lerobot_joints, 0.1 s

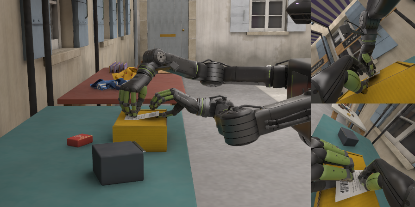R joints 89 18 -70 60 91 -61 -15, 642 -8 97, 10 14 -99, 56 81 17, 0, tips 15 44 123, 22 51 126, 4 49 125, -12 51 122, -27 53 110. L joints 77 17 -92 110 -22 -95 94, 569 -7 109, 88 0 -47, -47 -7 -88, 22, tips 15 -26 124, 21 -64 126, 4 -62 125, -12 -61 121, -27 -65 110. Torso joints 233. Base. Camera 541 1395 390, 2 -98 -18, -100 -2 -1
{"right_j1.pos": 89.0, "right_j2.pos": 17.6, "right_j3.pos": -69.9, "right_j4.pos": 60.4, "right_j5.pos": 90.5, "right_j6.pos": -61.1, "right_j7.pos": -15.5, "right_grip.pos": 0, "right_thumb_x.pos": 14.8, "right_thumb_y.pos": 43.8, "right_thumb_z.pos": 122.6, "right_index_x.pos": 22.2, "right_index_y.pos": 51.0, "right_index_z.pos": 125.7, "right_middle_x.pos": 4.3, "right_middle_y.pos": 48.9, "right_middle_z.pos": 124.7, "right_ring_x.pos": -12.5, "right_ring_y.pos": 51.3, "right_ring_z.pos": 122.0, "right_little_x.pos": -27.2, "right_little_y.pos": 52.9, "right_little_z.pos": 109.6, "left_j1.pos": 77.4, "left_j2.pos": 17.3, "left_j3.pos": -92.4, "left_j4.pos": 109.6, "left_j5.pos": -22.2, "left_j6.pos": -95.3, "left_j7.pos": 94.3, "left_grip.pos": 22, "left_thumb_x.pos": 15.3, "left_thumb_y.pos": -26.2, "left_thumb_z.pos": 123.5, "left_index_x.pos": 20.8, "left_index_y.pos": -63.6, "left_index_z.pos": 125.8, "left_middle_x.pos": 4.2, "left_middle_y.pos": -62.1, "left_middle_z.pos": 125.1, "left_ring_x.pos": -12.0, "left_ring_y.pos": -61.5, "left_ring_z.pos": 121.1, "left_little_x.pos": -27.0, "left_little_y.pos": -64.8, "left_little_z.pos": 109.5, "t1.pos": 232.7, "forward.pos": 0.0, "left.pos": 0.0, "turn_left.pos": 0.0}

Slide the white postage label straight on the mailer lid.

{"right_j1.pos": 88.5, "right_j2.pos": 17.6, "right_j3.pos": -70.1, "right_j4.pos": 60.4, "right_j5.pos": 90.3, "right_j6.pos": -60.8, "right_j7.pos": -15.5, "right_grip.pos": 0, "right_thumb_x.pos": 15.8, "right_thumb_y.pos": 53.8, "right_thumb_z.pos": 118.6, "right_index_x.pos": 20.4, "right_index_y.pos": 43.5, "right_index_z.pos": 122.9, "right_middle_x.pos": 3.9, "right_middle_y.pos": 47.0, "right_middle_z.pos": 123.7, "right_ring_x.pos": -12.5, "right_ring_y.pos": 52.0, "right_ring_z.pos": 122.0, "right_little_x.pos": -27.0, "right_little_y.pos": 52.9, "right_little_z.pos": 109.6, "left_j1.pos": 77.4, "left_j2.pos": 17.3, "left_j3.pos": -92.4, "left_j4.pos": 109.9, "left_j5.pos": -22.2, "left_j6.pos": -95.5, "left_j7.pos": 94.2, "left_grip.pos": 23, "left_thumb_x.pos": 15.2, "left_thumb_y.pos": -24.9, "left_thumb_z.pos": 123.3, "left_index_x.pos": 20.7, "left_index_y.pos": -62.2, "left_index_z.pos": 126.0, "left_middle_x.pos": 4.2, "left_middle_y.pos": -62.5, "left_middle_z.pos": 125.8, "left_ring_x.pos": -12.0, "left_ring_y.pos": -62.2, "left_ring_z.pos": 121.2, "left_little_x.pos": -27.1, "left_little_y.pos": -65.0, "left_little_z.pos": 109.5, "t1.pos": 232.5, "forward.pos": 0.1, "left.pos": 0.0, "turn_left.pos": 0.0}
